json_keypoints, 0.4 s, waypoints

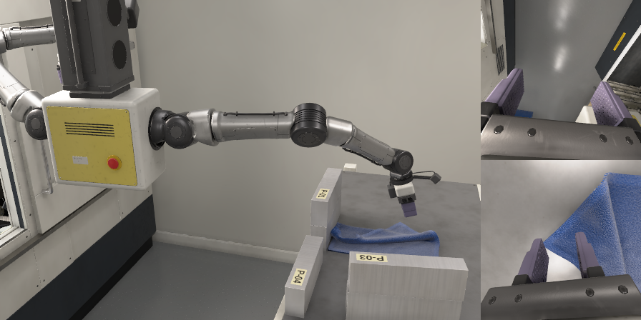R 211 -918 1333, 3 -29 -96, -100 -9 0, 40. L 368 316 1688, 0 0 -100, 0 -100 0, 94. Camera -1297 -766 2082, 90 24 -37, 25 -97 -3
{"right": {"points": [207.9, -882.5, 1448.1, 241.0, -914.8, 1333.4, 181.4, -920.4, 1333.3]}, "left": {"points": [367.7, 315.9, 1807.5, 367.8, 258.8, 1687.6, 367.7, 372.8, 1687.5]}}

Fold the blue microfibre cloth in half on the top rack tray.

{"right": {"points": [223.2, -883.3, 1392.3, 256.3, -910.6, 1276.3, 196.8, -916.6, 1276.1]}, "left": {"points": [367.8, 315.9, 1807.5, 368.0, 258.9, 1687.5, 367.8, 372.9, 1687.6]}}
